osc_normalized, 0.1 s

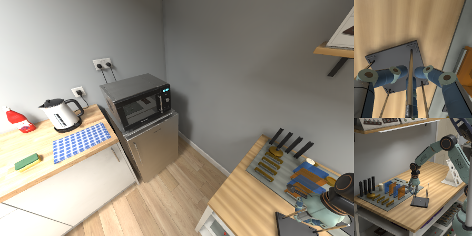R 476 34 112, 0 0 -100, 92 -39 0, 12, tips 0 -19 144, 10 6 146, -11 3 146. Base. Head 49 40. Camera 25 274 715, 51 58 -64, 75 -66 0

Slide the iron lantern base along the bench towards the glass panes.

[0.009, 0.002, -0.001, 0.003, -0.002, 0.179, 0.73, 0.000, -0.008, 0.002, 0.000, 0.000, 0.000, 0.009, 0.001, 0.001, 0.000, 0.000, 0.000, 0.000, 0.000]
